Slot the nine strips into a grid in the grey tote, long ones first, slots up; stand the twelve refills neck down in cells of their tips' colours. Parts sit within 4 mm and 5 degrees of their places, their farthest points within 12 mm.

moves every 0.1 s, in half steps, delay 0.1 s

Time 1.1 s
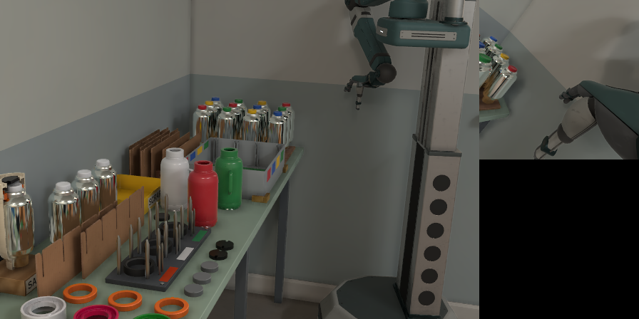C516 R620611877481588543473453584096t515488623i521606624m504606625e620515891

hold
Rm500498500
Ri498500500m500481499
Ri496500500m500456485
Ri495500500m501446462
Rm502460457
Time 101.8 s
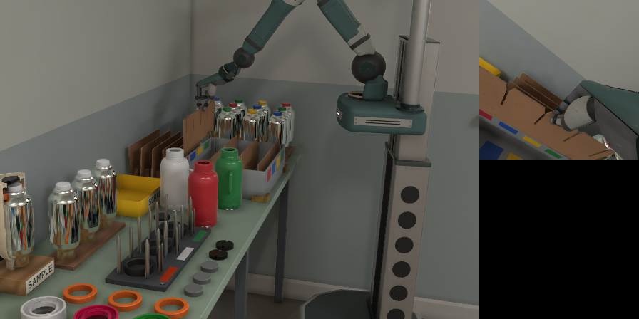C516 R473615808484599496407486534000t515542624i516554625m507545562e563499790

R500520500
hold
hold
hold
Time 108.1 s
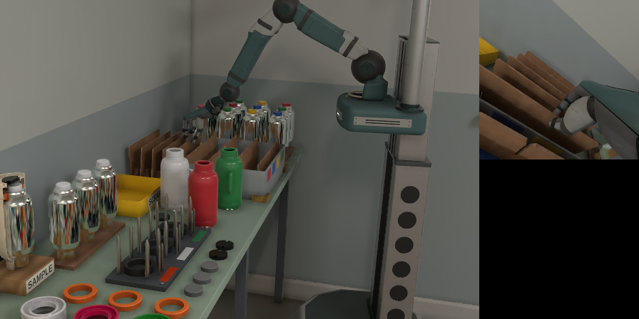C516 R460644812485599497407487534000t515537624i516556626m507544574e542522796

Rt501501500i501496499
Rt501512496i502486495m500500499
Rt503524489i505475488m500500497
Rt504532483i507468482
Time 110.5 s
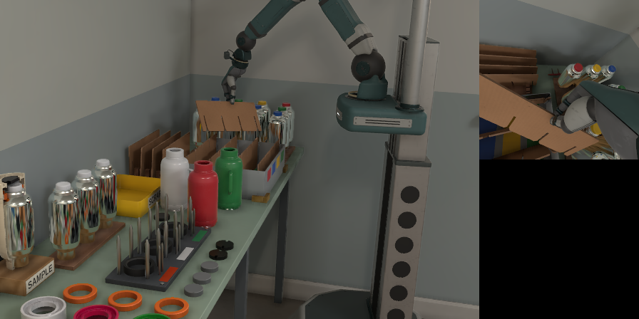C516 R500613839509589455458545579000t514540623i516552626m507545563e570498806

R564518546484550487500
R564518544487550488500
R562518541488552492500
R558520536491552493500
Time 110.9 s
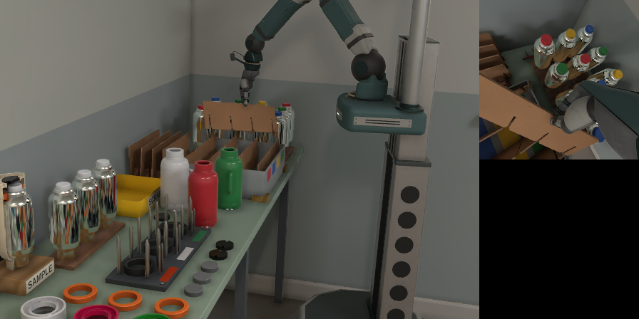C516 R514616849497582444495556583000t514540623i516552626m507545563e573499812

R550518530493546494500
R541514525494538496500
R530510517497528497500
R519506510497518497500
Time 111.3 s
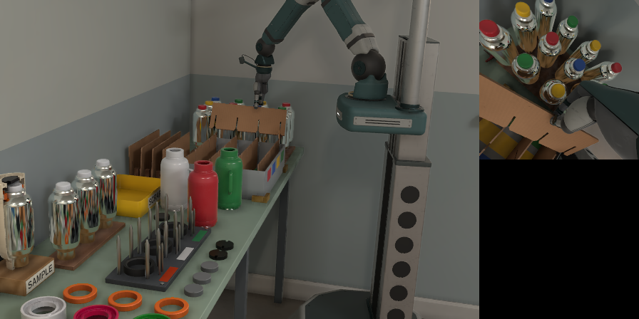C516 R524620855481580443524560576000t514540623i516552626m507545563e575500816

R508502505499508498500t506530485
hold
R500500500500500500500
hold
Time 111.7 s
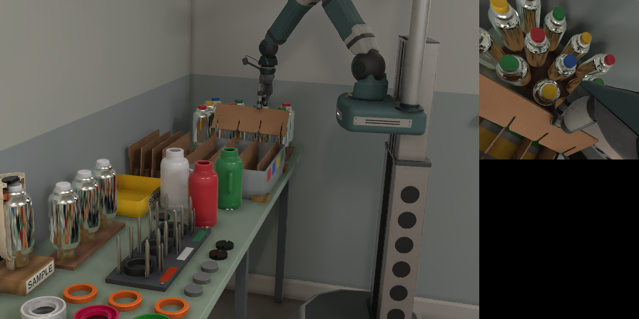C516 R525620856478580444529560574000t515540623i516552626m507545563e576500816

hold
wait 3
R498504505497504499500
R496510508496510495500
R495516504496508495500
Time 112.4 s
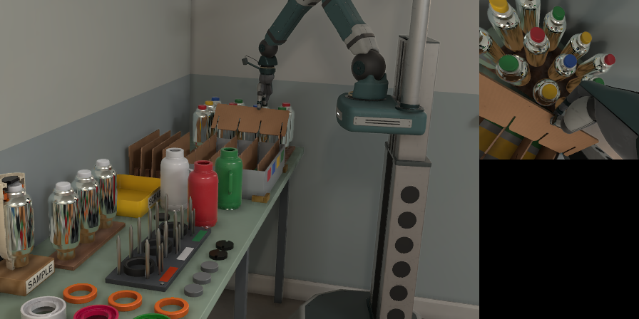C516 R525621857478579443531561573000t515540623i516552626m507545563e575501818

R496522495
R496520489
R496516484
R496514484
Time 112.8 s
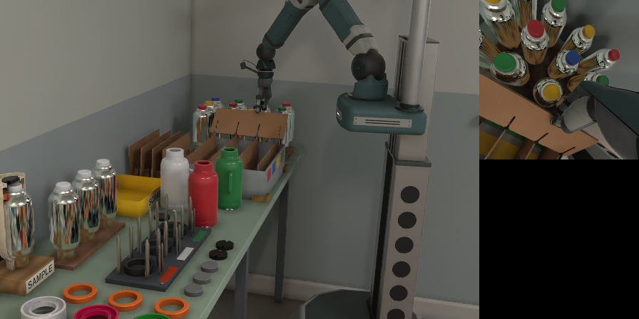C516 R524625855478579443534561571000t515540623i516552626m507545563e572503818

R496514484
R496512478
R494510472
R492508469
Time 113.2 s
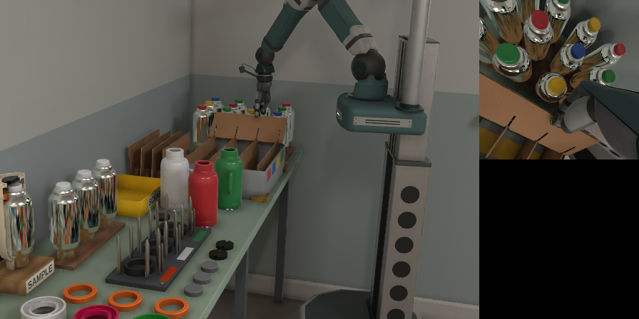C516 R523628851478579443534561571000t515540624i516552626m507545563e571503817

R491508465
R491512471
R495518481
R500520494
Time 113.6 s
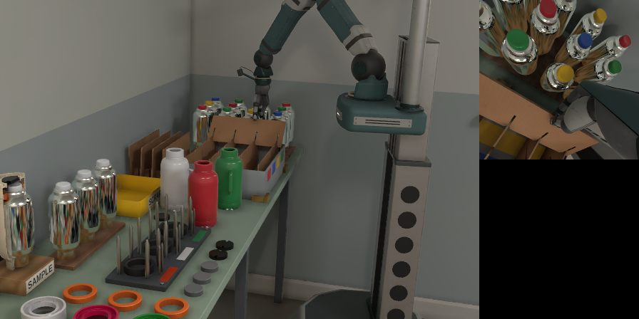C516 R521631844478579443534561571000t515540624i516552626m507545563e569503815

R501522502
R502522506
R502518506t507530484
R501510504
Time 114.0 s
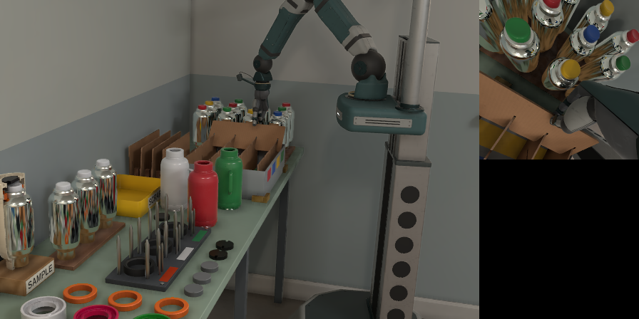C516 R521635844478579443534561571000t515540624i516552626m507545563e567506817

hold
hold
hold
Rt503516494i503483493
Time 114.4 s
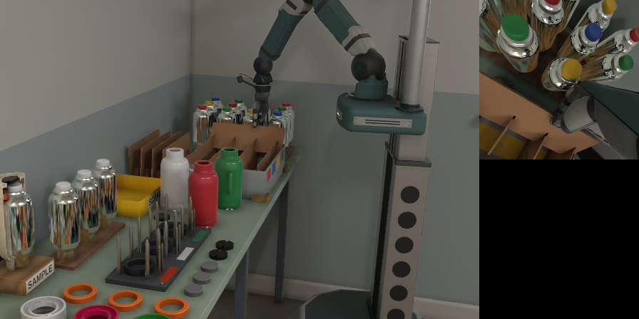C516 R521636845478579443534561571000t515540623i516552626m507545563e567506817

Rt500499500i500499500
Rt500498500i499502500
Rt500496500i498503499
Rt500495500i498507499m500499503
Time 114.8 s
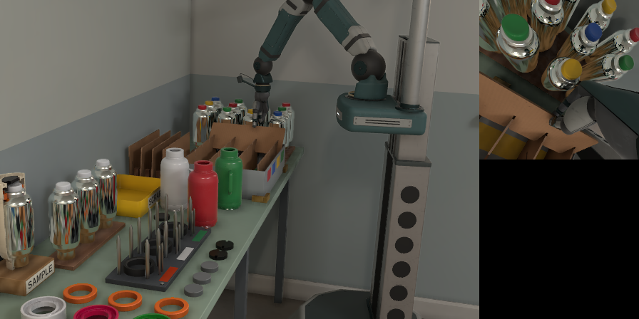C516 R521636845478579443534561571000t515537624i516554626m507545563e567506817

Rt500494500i499509498m500499507
Rt500497500i499506499m500497505
Ri500502500m500500505
R500496504t500501500i500499501m499500505
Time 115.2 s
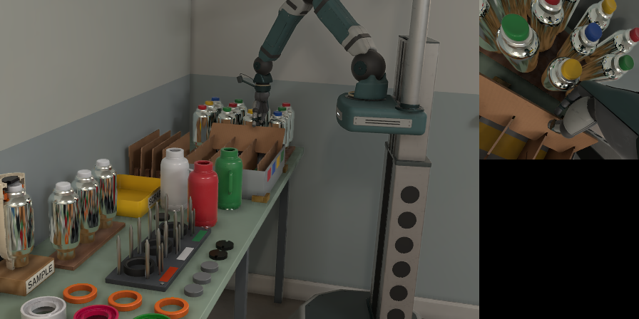C516 R521636845478579443534561571005t515532624i515561625m507543569e567506817

R502488512m499501504
R503476514500496500500
R502464510500488500500m500500502
R496462501501474504500m500500501
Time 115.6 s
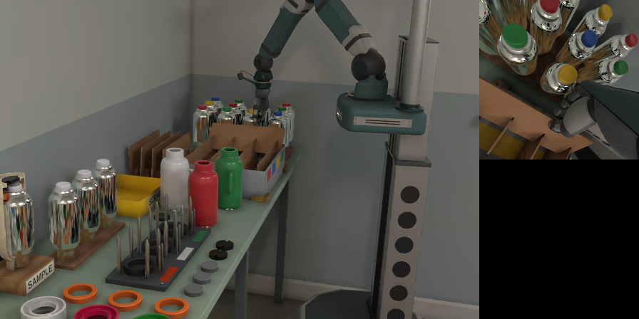C516 R522631847480579442531561573004t515533624i516560626m506543574e569504817

R490474491507462508500
R484488485511454511500
R482496479513450512500
R480498480515450511500
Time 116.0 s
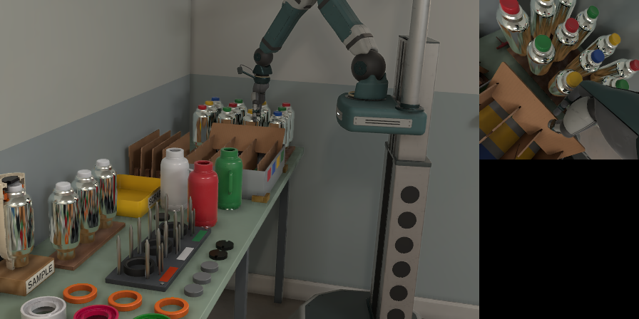C516 R519628844493582443500557582004t515533624i516560626m506543574e570501813

R481500477515450511500
R480500475517450511500
R480500475517452511500
R482498475519452510500
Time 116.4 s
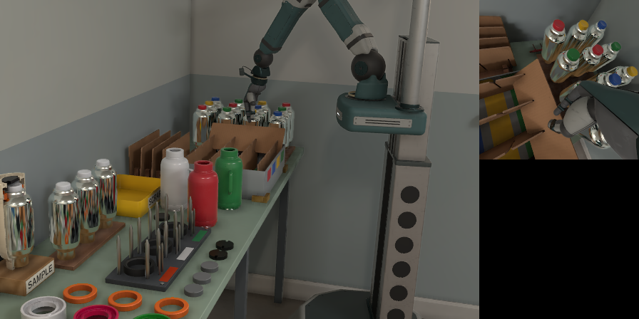C516 R516628840506588454464545582004t515533624i516560626m506543574e570499809

R482500475521452509500
R482502475521452509500
R482502475522452509500
R486506475522452509500
